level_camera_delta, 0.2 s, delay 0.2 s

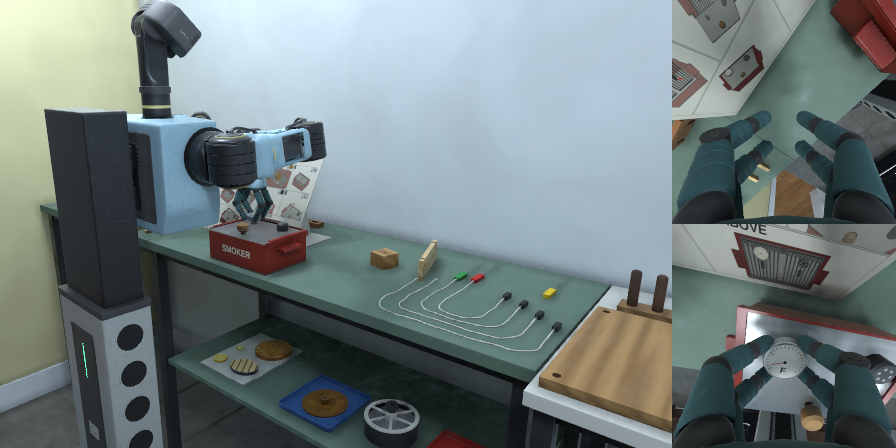R -243 388 1532, 1 100 -1, 89 -2 -45, 22, tips 19 -18 129, 19 20 130, -19 20 130, -19 -18 130. L -418 349 1677, 0 100 0, -1 0 -100, 25, tips 19 21 131, 19 -21 131, -19 -21 131, -19 21 131. Base. Camera 502, 0 26 97, 100 -1 0

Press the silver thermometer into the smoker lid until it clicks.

R500502500499500500485t499531482i500454466m500454466r502545466 L501501502500500500501t500500500i500500500m500500500r500500500 B500500500
